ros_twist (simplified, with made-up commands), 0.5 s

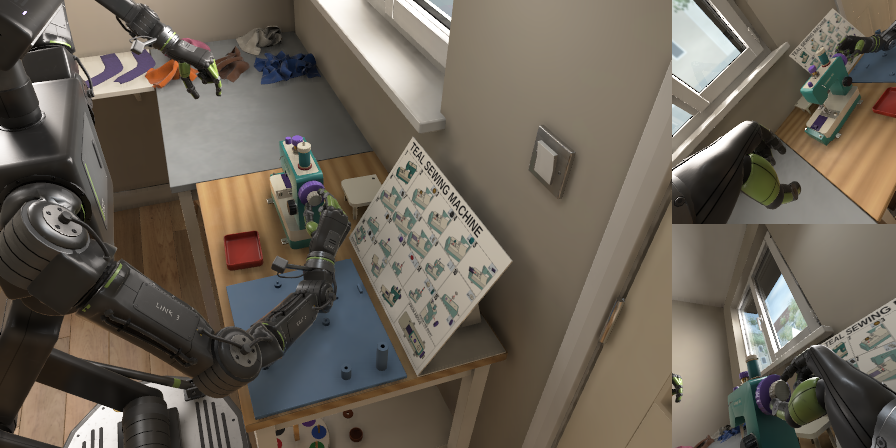R 500 78 171, -1 100 0, 69 0 73, 14, tips 16 26 124, 16 67 125, 6 44 70, -10 40 62, -21 40 56. L 330 494 256, 16 -7 -99, -89 42 -17, 29, tips 15 -16 124, 15 -77 125, 6 -43 74, -10 -40 66, -21 -39 60. Base. Camera 258 -878 930, 22 73 -64, 95 -30 -1

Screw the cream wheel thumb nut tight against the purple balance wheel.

right_twist: {linear: {x: 0.003, y: 0.001, z: 0.001}, angular: {x: -0.01, y: 1.49, z: -0.01}}
right_gripper: {position: 0.001}
right_thumb: {thumb_x: 0.000, thumb_y: 0.000, thumb_z: 0.000}
right_index: {index_x: -0.001, index_y: 0.002, index_z: 0.000}
right_middle: {middle_x: 0.000, middle_y: 0.000, middle_z: -0.006}
right_ring: {ring_x: 0.000, ring_y: 0.001, ring_z: -0.005}
right_little: {little_x: -0.002, little_y: 0.002, little_z: -0.007}
left_twist: {linear: {x: 0.000, y: 0.000, z: 0.000}, angular: {x: 0.00, y: 0.00, z: 0.00}}
left_gripper: {position: 0.029}
left_thumb: {thumb_x: 0.000, thumb_y: 0.000, thumb_z: 0.000}
left_index: {index_x: 0.000, index_y: 0.000, index_z: 0.000}
left_middle: {middle_x: 0.000, middle_y: 0.000, middle_z: 0.000}
left_ring: {ring_x: 0.000, ring_y: 0.000, ring_z: 0.000}
left_little: {little_x: 0.000, little_y: 0.000, little_z: 0.000}
cmd_vel: {linear: {x: 0.000, y: 0.000}, angular: {z: 0.000}}
